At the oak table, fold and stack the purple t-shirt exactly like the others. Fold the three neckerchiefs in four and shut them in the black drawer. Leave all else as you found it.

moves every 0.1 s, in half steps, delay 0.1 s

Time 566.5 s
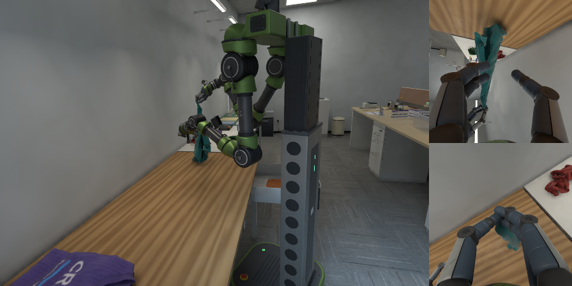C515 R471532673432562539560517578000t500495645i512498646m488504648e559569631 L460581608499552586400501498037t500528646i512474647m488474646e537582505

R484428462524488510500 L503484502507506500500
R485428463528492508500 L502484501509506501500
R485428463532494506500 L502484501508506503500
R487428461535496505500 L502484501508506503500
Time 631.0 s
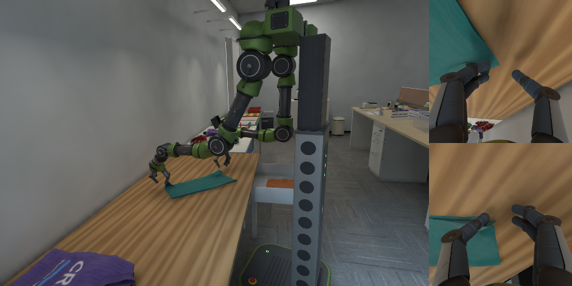C515 R508639632495600507586500552038t500472645i512527647m488527647e603582597 L416639578502595531400499508038t500529645i512473647m488473646e509572521

hold
hold
hold
hold
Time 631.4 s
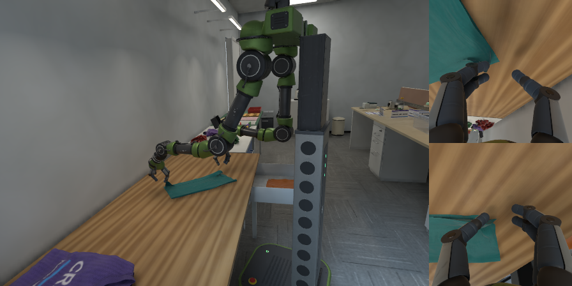C515 R508637632495600507586500552038t500472645i512527647m488527647e603582597 L415638578502595531400500508038t500529645i512473647m488473646e509572521

R484500469498502499500 L509506496
R464502440497502498500 L517514496
R453504421497502498500 L521522497
R453508421497502498500 L520522498
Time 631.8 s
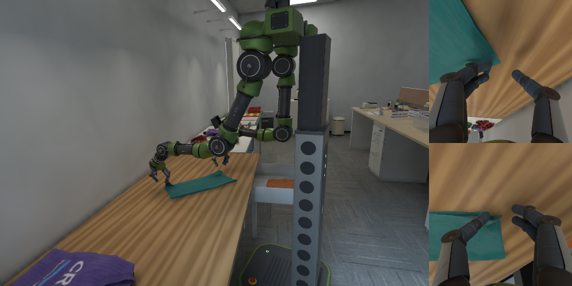C515 R503638625496600506586500551038t500472645i512527647m488527647e601582598 L417640578502595531400500508038t500529645i512473647m488473646e510573521

R459510430495502497500 L517520499
R463512439495504497500 L515518502
R469514452495504497500 L514514504
R474518463494504499500 L513514506
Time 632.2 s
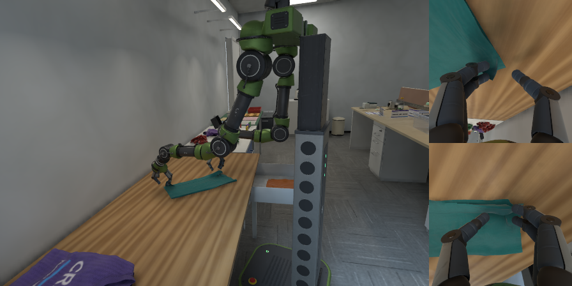C515 R496640614499600504587499549038t500472645i512527647m488527647e596582599 L420644578502595531400500508038t500529645i512473647m488473646e512574520

R479524473 L510512506
R484530481 L509512508
R490534486 L507510511
R492530490 L503506514
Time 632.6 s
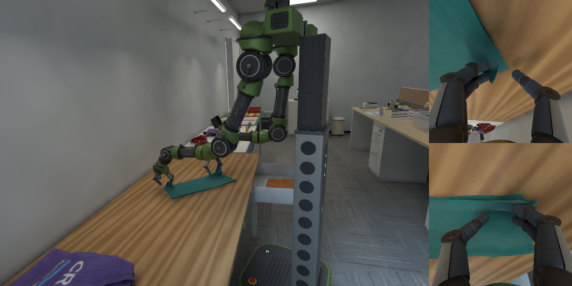C515 R493645610499600502588500548038t500472645i512527647m488527647e593582600 L421646579502595531400500508038t500529645i512473647m488473646e512574521

R495520497 L498502515
R495508504 L495500516
R495502511 L492498516
R491500518 L491498518
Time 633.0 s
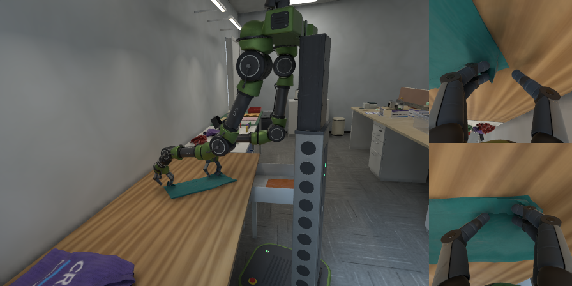C515 R492647610499600502588500548038t500472645i512527647m488527647e592582600 L420646582502595531400500508038t500529645i512473647m488473646e510573523

R491500522 L490498520
R489498526 L486498522
R485498528 L488498523
R485498528 L485496524
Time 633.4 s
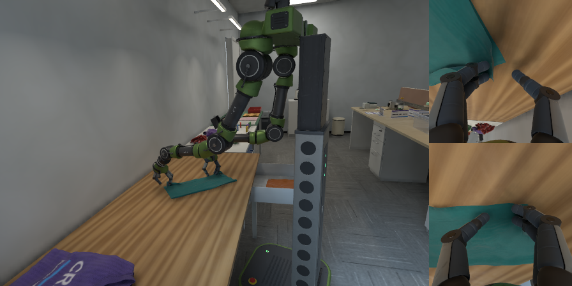C515 R489647614499600502588500548038t500472645i512527647m488527647e589581601 L418647586502595531400500508038t500529645i512473647m488473646e507570525

R485498528 L486498522
R488498528 L487498520
R490498524 L489498517
R491498518 L492494514
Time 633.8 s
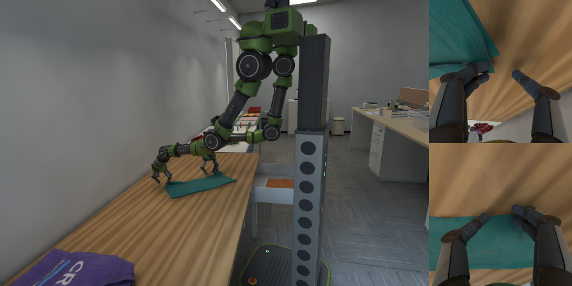C515 R487647619499600502588500548038t500472645i512527647m488527647e586581603 L415647590502595531400500508038t500529645i512473647m488473646e503567528

R490486513 L493484512
R489470510 L496472510
R490452505 L496452507
R492442502 L497440505
